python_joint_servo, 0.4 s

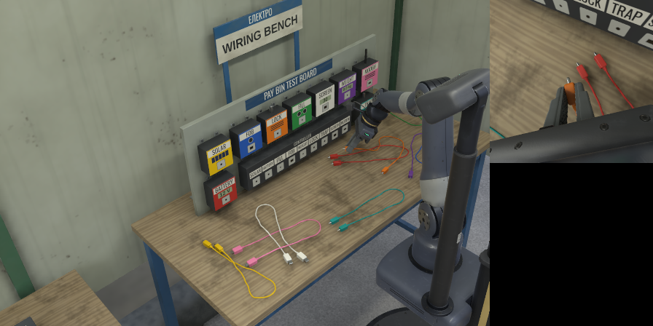R joints 24 23 92 33 58 -85, 511 -87 98, 36 35 -86, 70 -71 1, 14. Torso joints 405. Base. Camera -602 1150 1242, 67 -46 -58, -62 -78 -8
arm.servo_j([0.420, 0.393, 1.608, 0.584, 1.008, -1.490])
arm.gripper.move(0.014)
torso.move(0.405)
base.move(0.000, 0.000, 0.000)

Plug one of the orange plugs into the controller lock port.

arm.servo_j([0.329, 0.346, 1.677, 0.525, 0.804, -1.126])
arm.gripper.move(0.000)
